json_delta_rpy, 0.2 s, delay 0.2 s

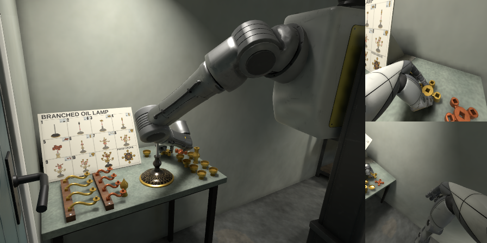R 585 -206 486, 0 -6 -100, 96 28 -2, 104, tips 9 -10 133, 25 112 135, 7 113 135, -11 113 131. L 721 283 32, 42 -30 -85, -51 -86 5, 15, tips 15 -29 134, 16 -71 135, 7 -48 68, -11 -47 60. Base. Camera -397 569 543, 91 -30 -28, -30 -95 5

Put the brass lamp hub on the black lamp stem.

{"left": {"position": {"x": -2.8, "y": 3.3, "z": 31.7}, "grip": 0.00}}
